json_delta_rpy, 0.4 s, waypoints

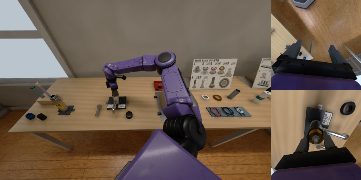R 561 -302 141, 0 0 -100, -92 39 0, 48. L 476 343 400, 0 0 -100, 0 100 0, 94. Base. Head -46 45. Camera 106 -59 666, 48 -51 -71, -73 -69 0

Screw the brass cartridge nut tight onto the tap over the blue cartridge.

{"right": {"position": {"x": 0.0, "y": -0.2, "z": -1.2}, "rotation": {"roll": 0.0, "pitch": 0.0, "yaw": -44.6}, "grip": 0.67}, "left": {"position": {"x": 0.3, "y": -0.3, "z": 0.1}}, "base": {"forward": -0.1, "left": 0.0, "turn_left": 0.0}}
